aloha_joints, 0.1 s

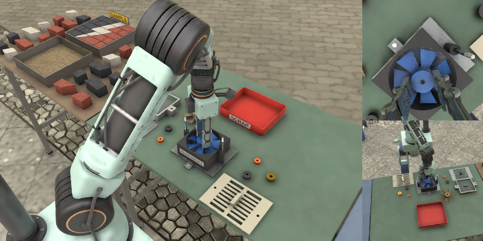R joints 30 32 46 114 -32 47 -116, 464 52 73, 0 0 -100, -50 -87 0, 36. Torso joints 327. Base. Camera -88 -404 812, 52 52 -68, 67 -74 -6
[0.527, 0.565, 0.798, 1.994, -0.556, 0.812, -2.032, 0.26, 0.327, 0.000, 0.000, 0.000]

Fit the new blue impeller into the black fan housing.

[0.532, 0.569, 0.798, 1.988, -0.549, 0.821, -2.036, 0.22, 0.327, 0.000, 0.000, 0.000]
